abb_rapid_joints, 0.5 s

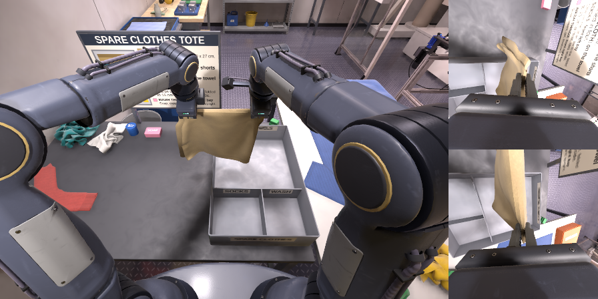R joints -59 32 -50 83 -2 56 104, 550 -94 391, 42 0 -91, 91 1 42, 8. L joints -24 24 2 83 -33 62 -54, 549 99 392, 42 1 -91, 91 1 42, 8. Torso joints 574. Base. Head 0 49. Camera 52 0 785, 66 0 -75, 0 -100 0
T_ROB_R: MoveAbsJ [-58.9,31.6,-49.8,82.7,-1.8,55.7,103.8], vmax, fine, tool0;
T_ROB_R: g_MoveTo 8.0;
T_ROB_L: MoveAbsJ [-24.2,23.9,2.4,83.0,-33.5,61.8,-54.4], vmax, fine, tool0;
T_ROB_L: g_MoveTo 8.0;
Set_torso [573.5];
Set_base [0.0,0.0,0.0];
Set_head [0.0,48.7];

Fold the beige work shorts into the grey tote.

T_ROB_R: MoveAbsJ [-58.7,31.7,-49.8,82.6,-1.8,55.7,103.6], vmax, fine, tool0;
T_ROB_R: g_MoveTo 5.0;
T_ROB_L: MoveAbsJ [-24.3,24.1,2.4,82.8,-33.5,61.8,-54.5], vmax, fine, tool0;
T_ROB_L: g_MoveTo 5.7;
Set_head [0.1,48.6];
